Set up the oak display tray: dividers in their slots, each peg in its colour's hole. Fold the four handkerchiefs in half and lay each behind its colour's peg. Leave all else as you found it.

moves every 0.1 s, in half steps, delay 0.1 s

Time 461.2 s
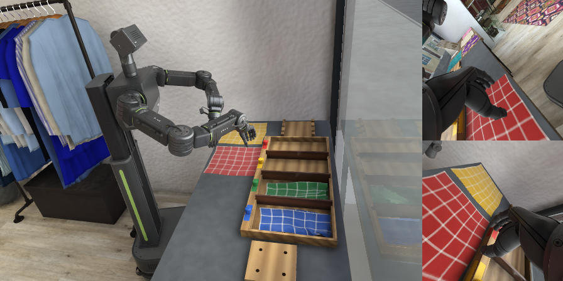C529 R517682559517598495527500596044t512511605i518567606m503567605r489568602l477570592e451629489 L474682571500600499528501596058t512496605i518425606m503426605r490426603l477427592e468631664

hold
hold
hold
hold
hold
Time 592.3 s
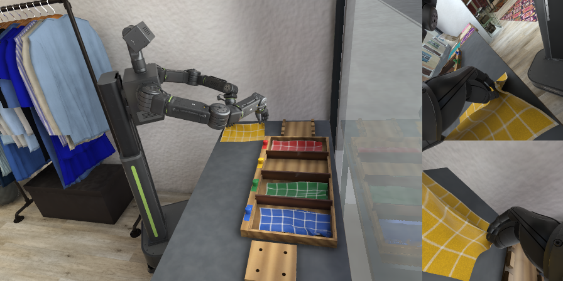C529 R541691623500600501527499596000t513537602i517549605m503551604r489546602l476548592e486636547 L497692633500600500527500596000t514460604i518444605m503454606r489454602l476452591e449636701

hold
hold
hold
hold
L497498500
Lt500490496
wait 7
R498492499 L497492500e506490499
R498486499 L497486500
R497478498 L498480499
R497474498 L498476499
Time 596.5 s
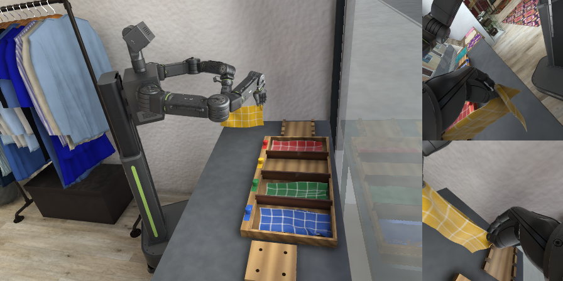C529 R539660616500600501527499596000t513537602i517549605m503551604r489546602l476548592e488622536 L495662628500600500527500596000t514459604i518444605m503454606r489454602l476452591e453619704

hold
hold
hold
hold
hold
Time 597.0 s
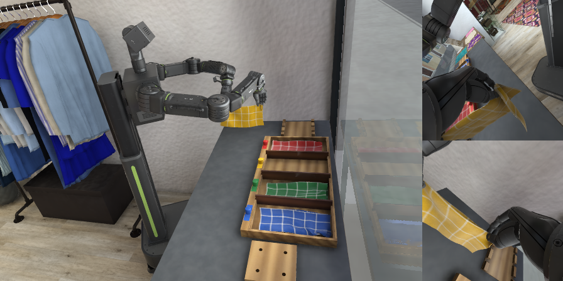C529 R539660616500600501527499596000t513537602i517549605m503551604r489546602l476548592e488622536 L495662628500600500527500596000t514459604i518444605m503454606r489454602l476452591e453619704

hold
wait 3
R495498504498498499500t501506498i500494499m500498500 L494498501500498500500t500489496
R493498507t501507497i500494498 L492498501500496500500t500488495i499505498m501506497
R489496512500494497500t501508497i500493498m500497499 L489496502500494500500t500487495i499506498
R488494513500492497500r500499500l500499500 L488496503500492500500
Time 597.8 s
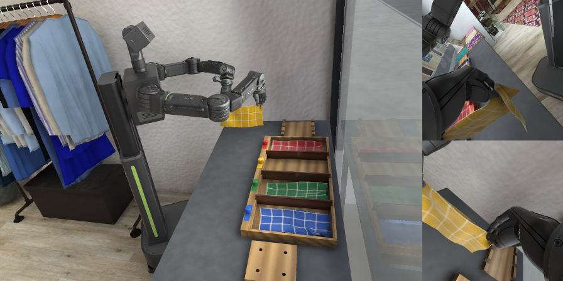C529 R539660617500600500525500597000t513537602i518549605m503550605r489546602l476548592e488622536 L494662628500600500525500597000t514458604i517443605m503454606r489454602l476452591e453619704

R487494518500490497500 L485494504500490500500
R486494519500490497500 L482494504500490500500
R486494519501490496500 L482494504500490500500
R485494521499488494500 L482494504500490500500
R485494521499488494500 L482494504500488500500
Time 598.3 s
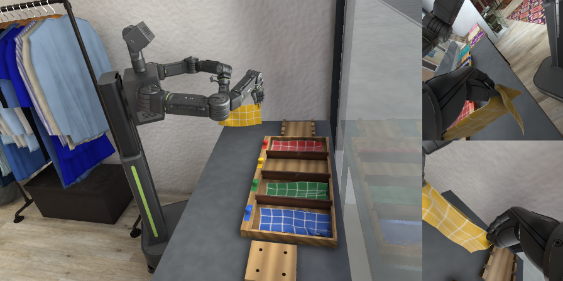C529 R537659620503600500518499598000t513537602i518549605m503550605r489545602l477547592e489622538 L492661629500600500519500598000t515457604i517443605m503454606r489454602l476452591e450619707

R485494521498488496500 L482494504500488500500
R483494520500488497500 L482494504500488500500
R483494520500490497500 L482494504500490500500
R484494518500490497500 L483496503500490500500
R487494518500490497500 L485496504500490500500
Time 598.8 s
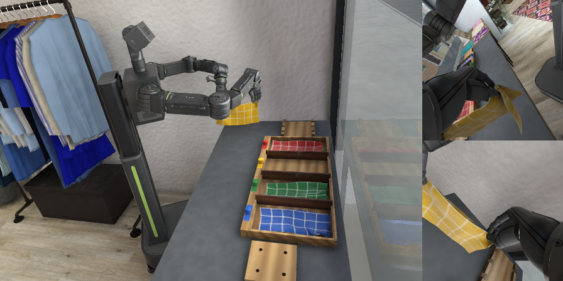C529 R534658625505600500511500599000t513537602i518549605m503550605r489545602l477547592e489621541 L489660630500600500511500599000t515456603i517443605m503454606r489454602l476452591e447618711

R488494516500490497500 L486496502500492500500
R489494512 L488496503500492500500
R491496509
R495498504501498498500
hold
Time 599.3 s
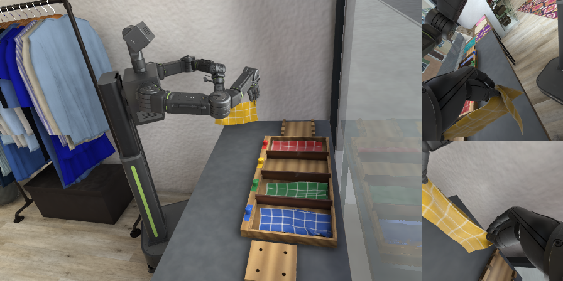C529 R532657627507600500506500600000t513537602i518549605m503550605r489545602l477547592e489621543 L487660631500600500506500600000t515456603i517443605m503454606r489454602l476452591e446617712

hold
hold
hold
hold
B503497498
B511491494
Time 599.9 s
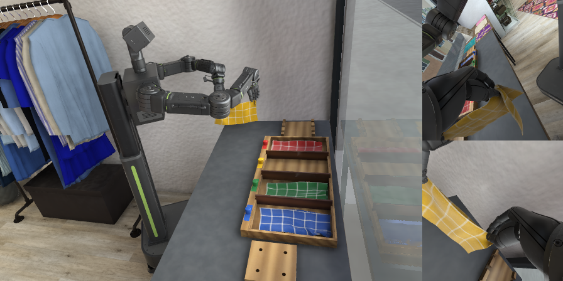C529 R533657627507600500506500600000t513537602i518549605m503550605r489545602l477547592e490621542 L487660631500600500506500600000t515456603i517443605m503454606r489454602l476452591e446617712

B520483490
B528476485
L506502492 B535469481
B542464477
B546460475
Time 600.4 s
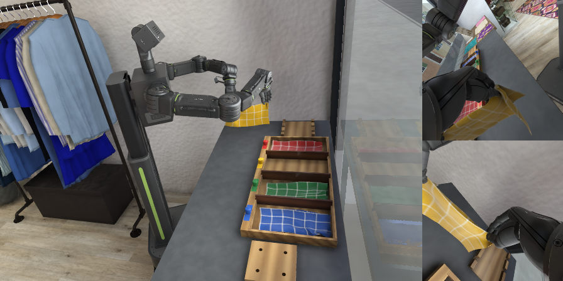C529 R553658608507600500512500599000t513537602i518549605m503550605r489545602l477547592e504622526 L507660614500600500512500599000t515456603i517443605m503454606r489454602l476452591e471618697

B549457473
B550456473
B549457473
B547458474
B544461476
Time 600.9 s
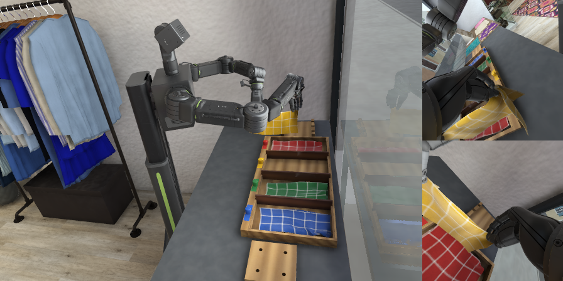C529 R582658573507600499522500598000t513537602i518549605m503550605r489545602l477547592e526621496 L538660584500600500522500598000t515456603i517443605m503454606r489454602l476452591e510617671

B539466479
B532473482
B525479486
B516486491
B507494496
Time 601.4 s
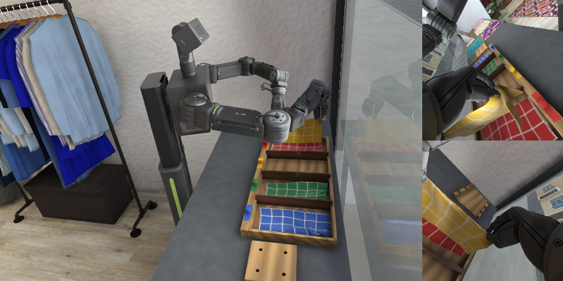C529 R598658550506600499528499596000t513537602i518549605m503550605r489545602l477547592e537621478 L554660564500600500528500596000t515456603i517443605m503454606r489454602l476452591e532617653

hold
hold
hold
hold
hold
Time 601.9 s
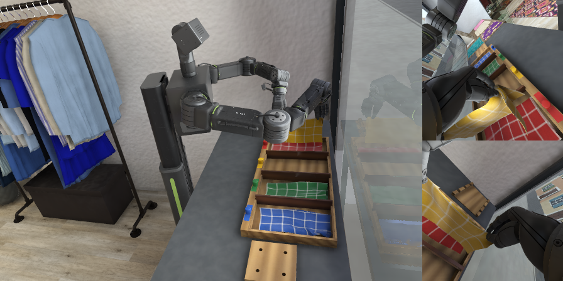C529 R598657551507600498528500596000t513537602i518549605m503550605r489545602l477547592e537621478 L554660564500600500528500596000t515456603i517443605m503454606r489454602l476452591e532617653

hold
hold
hold
hold
hold
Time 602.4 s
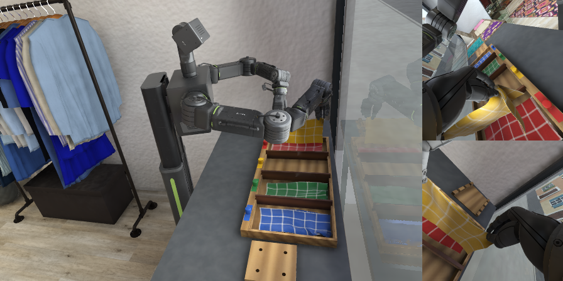C529 R598657551507600499528500596000t513537602i518549605m503550605r489545602l477547592e537621477 L554660564500600500528500596000t515456603i517443605m503454606r489454602l476452591e532617653

hold
hold
hold
hold
hold
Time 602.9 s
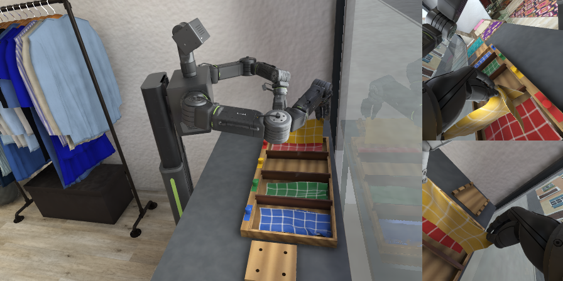C529 R598657551507600499528500596000t513537602i518549605m503550605r489545602l477547592e537621477 L554660564500600500528500596000t515456603i517443605m503454606r489454602l476452591e532617653

hold
hold
R497506500 L497506500
R496512499 L496514499
R497520498500500497500 L497522498
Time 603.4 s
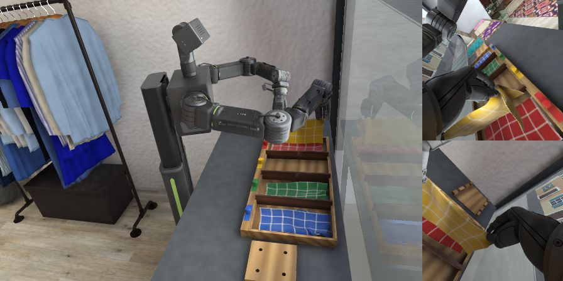C529 R598658551507600499528500596000t513537602i518549605m503550605r489545602l477547592e537622478 L554661564500600500528500596000t515456603i517443605m503454606r489454602l476452591e532618653

R495522496 L495524496
R496524495 L496526495
R495524494500498497500 L496526492
R495524494498498496500 L494526491500498500500
R494524491 L495524489
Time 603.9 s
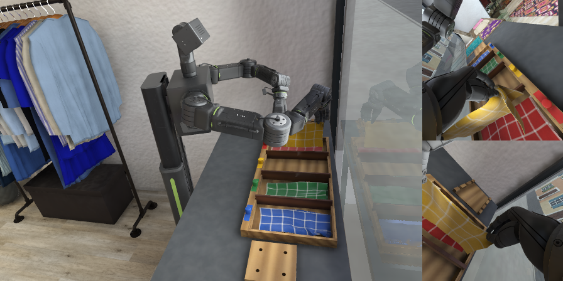C529 R598663550508600498527500596000t513537602i518549605m503550605r489545602l477547592e536624476 L554666563500600500528500596000t515456603i517443605m503454606r489454602l476452591e532621652

R494522488 L494522488
R493520485500500497500 L495520486501500498500
R493516483502500497500 L491516481503500500500
R491514479 L490514476504500498500
R489512470504500498500 L489512470504500498500
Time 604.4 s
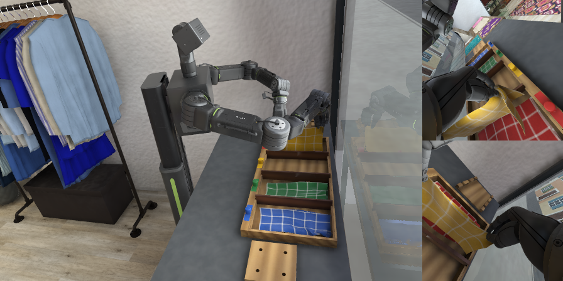C529 R597667547510599498527499596000t513537602i518549605m503550605r489545602l477547592e535627474 L553670560500600501527499596000t515456603i517443605m503454606r489454602l476452591e533622649

R487512463506500499500 L489510465504500498500
R486510461 L488510462506500499500
R485512459506498499500 L486510461506500499500
R486514461506498499500 L485512462507500497500e519496464
R487514463506500499500 L487514463
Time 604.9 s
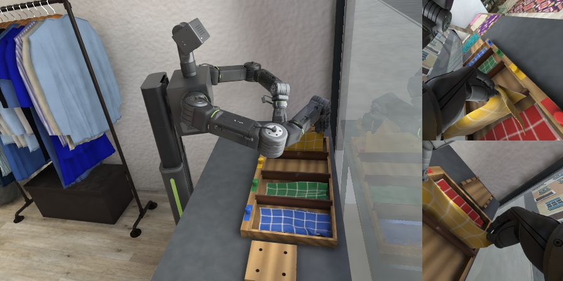C529 R595670539511599502526495596000t513537602i518549605m503550605r489545602l477547592e530629467 L551673553501600505527495596000t515456603i517443605m503454606r489454602l476452591e537623643

R488516462506500499500 L489514465505500496500
R487516463506500499500 L489516465504500498500
R487518463507500497500 L486516465504500498500
R487520463 L487518466506500499500
R489520465506498499500 L487518466507500497500
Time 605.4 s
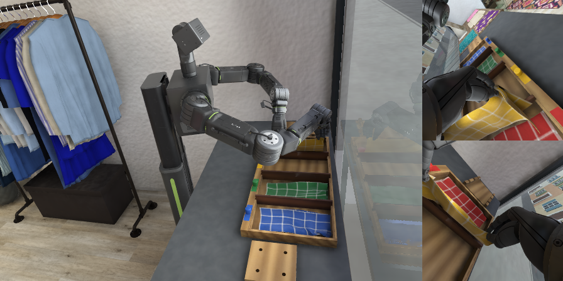C529 R593674532512599506526491596000t513537602i518549605m503550605r489545602l477547592e525632461 L549676546502600508527491596000t515456603i517443605m503454606r489454602l476452591e540623635

R487522466506498499500 L489520467507500497500
R489524467506498499500e480508480 L488520469505500496500
R488526469504500498500 L488522472504500498500
R489526470504500498500 L490526473504500498500
R488528472506500499500 L490528476504500498500
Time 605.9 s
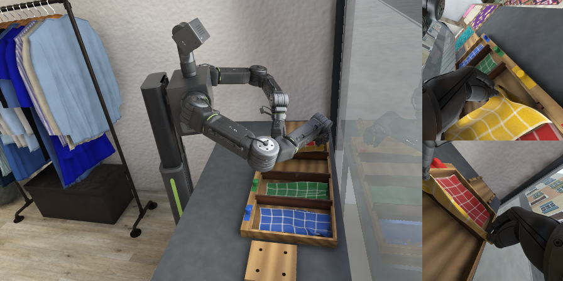C529 R591678525513599510526487596000t513537602i518549605m503550605r489545602l477547592e521634456 L547681539503599513527487595000t515456603i517443605m503454606r489454602l476452591e542625628

R490530473506500499500 L490528476504500498500
R492530474507500497500 L489528477507500497500
R490532476 L491528479
R491532479504500498500 L491528479504500498500
R491532479 L493526483
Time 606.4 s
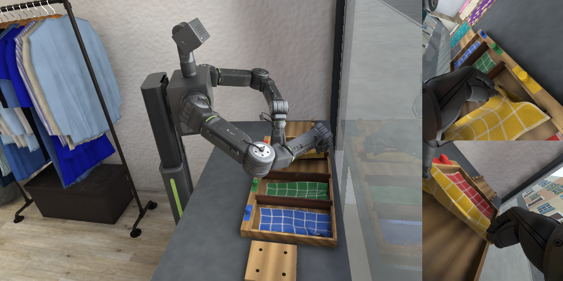C529 R589686520514598514525483595000t513537602i518549605m503550605r489545602l477547592e516637454 L546687534505599517527483595000t515456603i517443605m503454606r489454602l476452591e542627621

R492530480503500500500 L493526483503500500500
R493530483i499493497 L493526485e500508476
R492530484 L493526485
R492528484501500498500 L493524485501500498500
R492526484 L493524485
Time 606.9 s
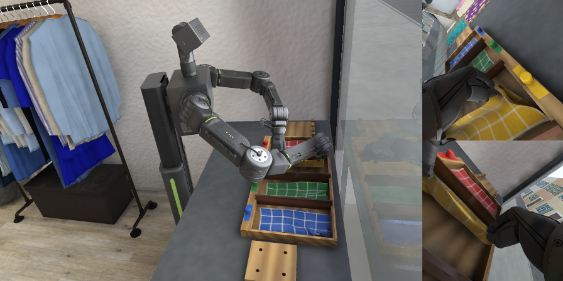C529 R588691516515598515525482595000t513538602i517549605m503550605r489545602l477547592e514640453 L545692531504598518527481594000t515456603i517443605m503454606r489454602l476452591e542630617

R493524483 L492522484
R493522483497500500500t501508497 L492522484498500499500
R494522484 L492522484
R493520485 L492520484496500499500
R494518488497500500500 L493520485
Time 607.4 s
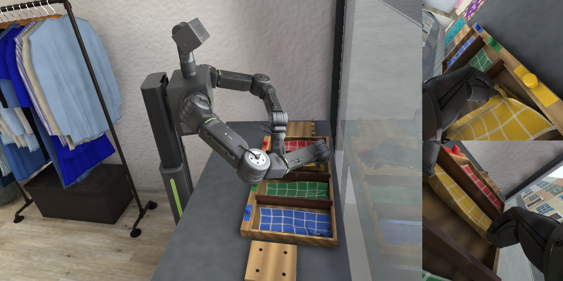C529 R587696512515598514525482595000t513538602i517549605m503550605r489545602l477547592e512642453 L544697527505598518527482595000t515456603i517443605m503454606r489454602l476452591e542632613

R494518488497500500500 L494518488496500502500
R494516491497500500500 L494518491496500502500
R496516492497500500500 L496516492
R496510495497500500500
hold
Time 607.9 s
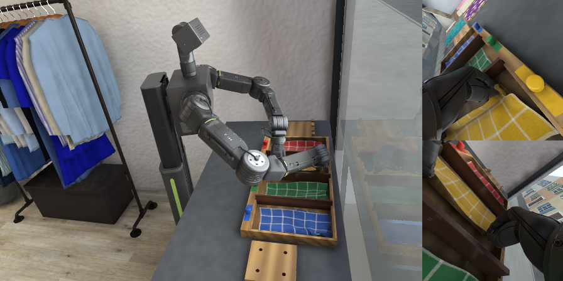C529 R587700510514598513525484595000t513538602i517549605m503550605r489545602l477547592e511643453 L543700525504599515527484595000t515456603i517444605m503454606r489454602l476452591e541635611

L497502500498500499500
hold
R498498503
hold
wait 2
R499498504 L498498503
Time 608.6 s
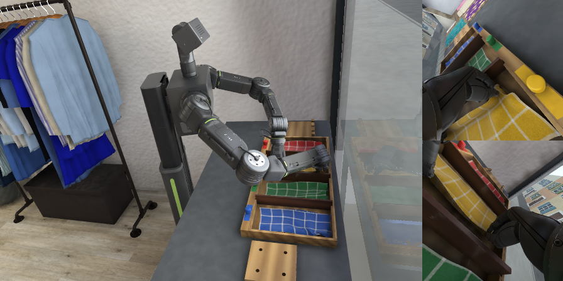C529 R587700510514598512525485596000t513538602i517549605m503550605r489545602l477547592e511643453 L543701525504599515527485595000t515456603i517444605m503454606r489454602l476452591e541636611

hold
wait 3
L499498502
R497500500497500500500 L499500502497500500500
L499500504493500503500
R496502499494500501500 L499502504488500503500
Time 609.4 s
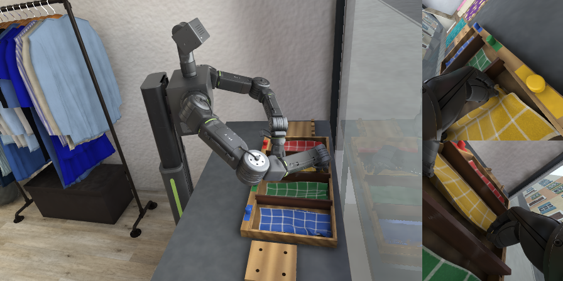C529 R587700510514598511525485596000t513538602i517549605m503550605r489545602l477547592e512643453 L543701525504599514527486595000t515456603i517444605m503454606r489454602l476452591e541636612

R497504498492502501500 L499504504484500506500
R497504498490502503500 L499504504482500504500
R497504498488502503500 L499506504482500504500
Rt501506497i500493498l500501500 L499504504485500504500t499493496i500506499m500504498r500499500
Rt500499500i500498499m501500500r500504500l500504500 Lt498503499i500505500m500500499r500497500l500497500
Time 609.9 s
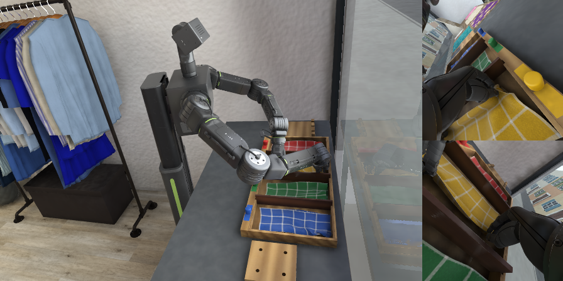C529 R586701509512599505526492596000t513538602i517549605m503550605r489545602l477547592e513642453 L543702525501600503527497596000t516456603i517444605m503455606r489454602l476452591e539640617

R499498502497500500500t500490502i500503500m501502501r500508500l499507500 Lt497514501i500504500m500495499r500494500l500494500
Rt499488502i500505500m500503501r500508500l500506500 L497500500497500500500t497516501m500492500r500494500l500494500
Rt499489502l500505500 L497498500t498515501i501501500
Rt500495501m500502500l501503500 Lt499508501
L498498503t500503500
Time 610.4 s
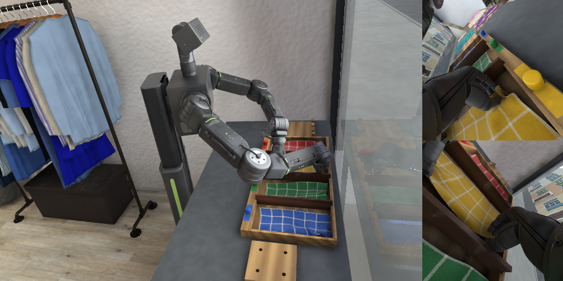C529 R586701509512599504526493596015t512525605i517554605m503553605r489554602l477555592e513642453 L543702525500600500527500596014t513474604i518447605m503447605r489447602l476446591e538641617

hold
Lt500499500
R497496500 L499496502
L497494500t500497500m500501500r500504500l501504500
R496492499 L497492500t501493498i499503499m500502499r500505500l501505500
R497490498 L497490498t500501500i499500500m501500500r500499500l500499500
R495488496 L497488498m500499501
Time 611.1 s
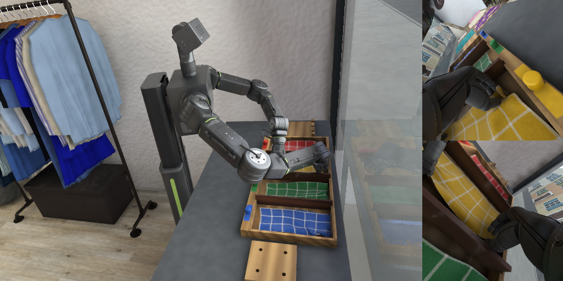C529 R586701509512599504526493596016t513525605i517554605m504554605r489554602l477556592e513641453 L543701525500600500527500596009t513470603i518449604m503448605r489451602l477449591e538640618

R496486495 L496486495m500499501
R496482492 L496484495
R494480491 L496480492
R494476491 L494476491
R495474494t500498500e501484491 L494474491
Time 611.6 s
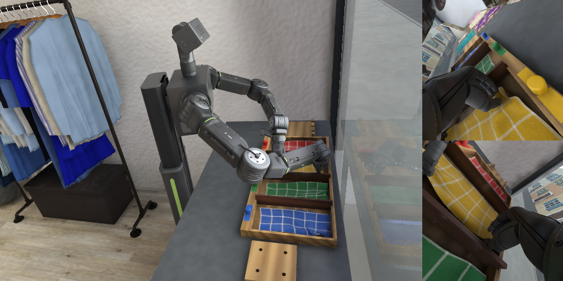C529 R586698508512599504526493596015t513527605i517554605m504554605r489554602l477556592e512640451 L543698524500600500527500596014t513474604i517448605m503447606r489447602l476446591e539639617

R497474498499500502500 L496474495e508482496
R497472500498500503500 L500472497
R496470505496500505500 L500470500
R497466508496500505500 L500468503
R496464512496500505500 L502466504
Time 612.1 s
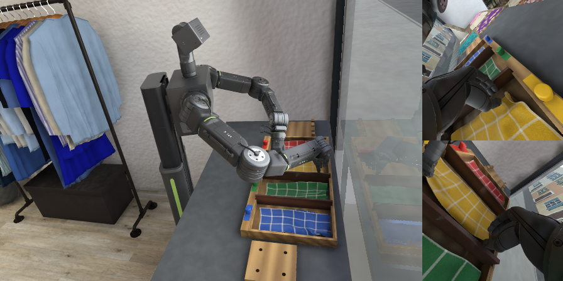C529 R585693507510599503527494596017t513525605i517554605m504554605r489554602l477556592e512636450 L543693522500600500527500596014t513474604i517448605m503447606r489447602l476446591e541635616

R497462515497500508500 L503466507
R498464520497500508500 L504466508
R497466525 L507468510
R499468529496500505500 L508470513
R497472528496500505500 L508476513
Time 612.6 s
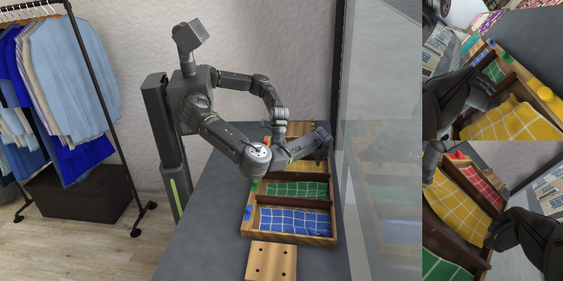C529 R585686510506600501527497596017t513524605i517554605m504554605r489554602l477556592e515634451 L544687523500600500527500596014t513474604i517448605m503447606r489447602l476446591e541632618

R499474529496500505500 L505480514
R498480523 L505486511
hold
hold
hold
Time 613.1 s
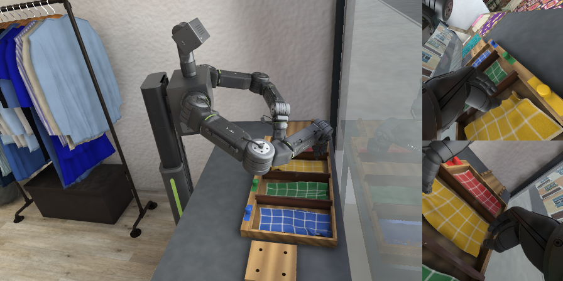C529 R585682514504600499527500596017t513524605i517554605m504554605r489554602l477556592e517633452 L545684525500600500527500596014t513474604i517448605m503447606r489447602l476446591e542631620

hold
R498504503t500502500i500499500m500499500r500499500l500499500 L499502504497500500500t500499500i501501500m500501499r500501500l500501500
R498508506t500505499r500497500l500497500 L503506507t500496499i500501500m500502499r500502500l500502500
R497514510500500503500t500503500m500498500r500498500l500498500 L503512510494500501500t500498500m500502500
R497516510t500502500m500499500r500496500l500496500 L505514511492500501500t500498500m500501500r500503500l500503500
R496520512500500503500t500507498i500497499m500498499 L503518512490500503500t501494498i500503499m500501499
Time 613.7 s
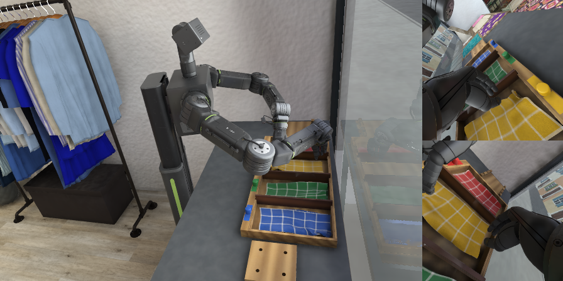C529 R585684515503600499527500596012t513528604i517553605m504552605r489552602l477553592e518633453 L546685526499600498527502596011t513472604i517448605m503449605r489449602l476447591e541633621

R496522512500502503500t500504500i500496500m500495500r500495500l500496500 L505520514490500503500t500497500i500504500m500504500r500505500l501504500
R496526512r500495500l500495500 L506522512489500502500t500498501r500505500l501505500
R496526512500500503500t500501501i500497501m500496500r500495500l500495500 L505522511488500503500i500502501m500504501r500505500l500505500
R496528512500500503500t500503500i500496500m500495500r500495500l500495500 L501524508488500503500t500497500i500504500m500505500r500504500l500505500
R496528512t500504500i500495500m500495500 L500526507488498503500t500495500i500504500m500505500l500503500
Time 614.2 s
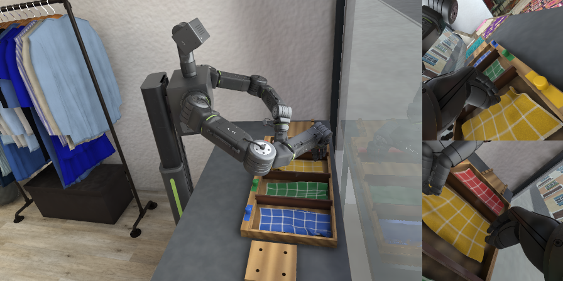C529 R585689517501600500527500596003t513532604i517549605m504547605r489544602l477546592e518636455 L547689528497600491527510596003t513468605i517452605m503454605r489456602l477454592e538638625

R495530511t500504500i500495500m500496500 L499526504489498502500i500505500m500504500
R495530511t500502500m500499500 L498526503490500503500t500496498i500502499m500501499
R493530510t500506498i500496499m500498499 L499526502490500503500t501490496i500507497m500503498
R493528510t501513495i500493497m500496498e506508509 L499526502490500503500i500506498m500503499
R494528508 L499524502492500501500t500496499i500503499m500502500
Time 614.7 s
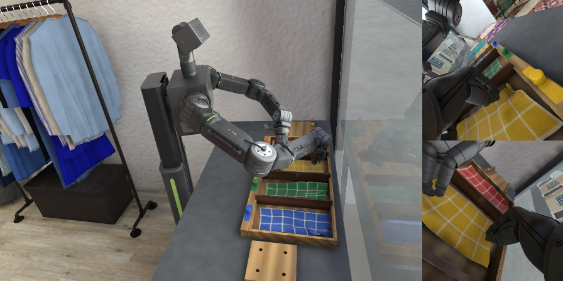C529 R584695519500600500527500596000t513536604i518544606m504543605r489542602l477544592e519639457 L548694528495599484527517595000t513464604i518456605m503458604r489458602l477456592e535643626

R497526508t501504499i500498499m500498500 L497522500
R496524505m500499500 L494520498e496510495
R496524505i499497499 L492518494497500500500e499506492
R496520502 L493516493e498506489
R497518500 L491514491
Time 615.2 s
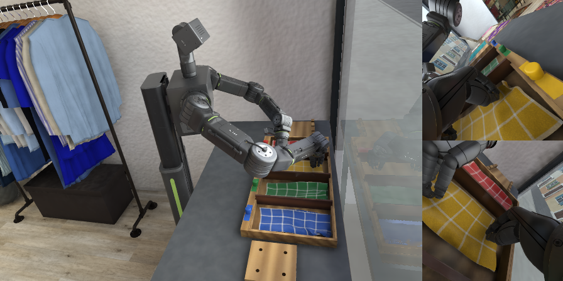C529 R584700520500600500527500596000t513537604i518545606m503542605r489542602l477544592e519640458 L547699527494598480527520594000t513464604i518456605m503459605r489458602l477456592e534646626

R499514502 L493512493
R499512502 L493512493
R498508503 L491510491t501490497i499506498m500503499r500504500l500504500
R499506502 L490510493t502484494i499510497m501504498
L490508493t502483493i499510496m501504498
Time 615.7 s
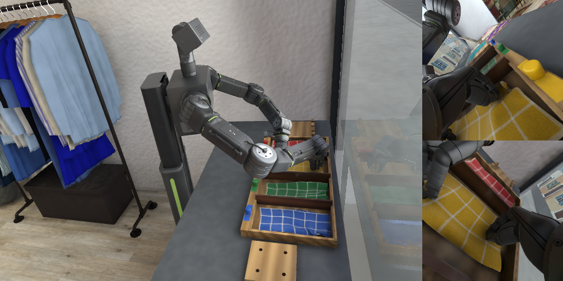C529 R584703520500600500527500596000t513537604i518545606m503542605r489542602l477544592e519642459 L546702525494598480527521594000t512463604i518456605m503459605r489459602l476458592e534647624

R499502502 L489506495t502484493i499511496m501504498
Rt501510496i499493497m500497498r500496500l500496500 L488504496
Rt502516493i499490496m500495498 L487504498
Rt502517493i499490496m501495498 L486502499m500505497
L484500501i499511495
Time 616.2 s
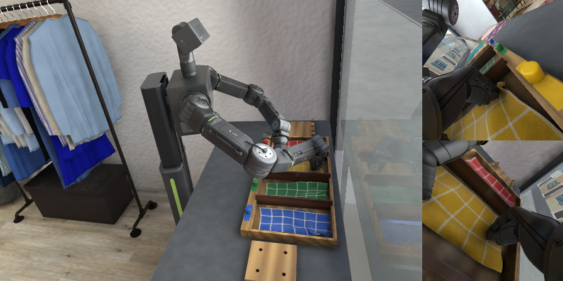C529 R584704520500600500527500596000t512539604i518544605m503541605r489538602l477541592e519642459 L544703524494598480527521594000t512461603i518456606m504459605r489462602l477460592e533648623

Rt503515493 L482500502
L480500503
Ri499489496 L480500503
Rt502515493 L480498503
L480498503
